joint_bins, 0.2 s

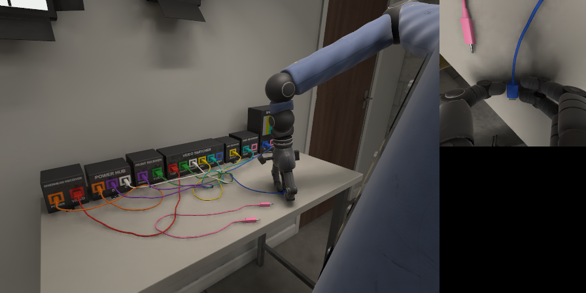R joints 117 52 -133 131 -71 2 -164, 529 -353 2, -9 -10 -99, 83 -55 -2, 24, tips 0 -24 158, 15 23 157, -15 22 160. Torso joints 660. Base. Camera 82 250 423, 77 -55 -33, -58 -81 0

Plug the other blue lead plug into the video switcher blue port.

128 128 128 128 128 128 128 31 128 129 128 128 126 128 128 125 128 128 128 128 128
